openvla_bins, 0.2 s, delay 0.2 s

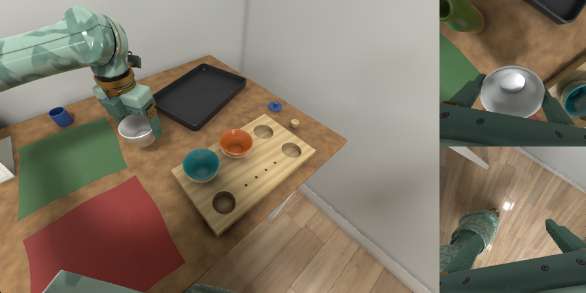R 505 97 148, 0 62 78, 98 15 -12, 110. L -202 -46 460, 1 63 78, 94 26 -21, 91. Base. Head 11 51. Camera 442, 0 -62 -78

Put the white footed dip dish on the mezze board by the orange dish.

128 128 128 128 128 128 255 157 117 134 127 132 133 201 128 128 128 128 128
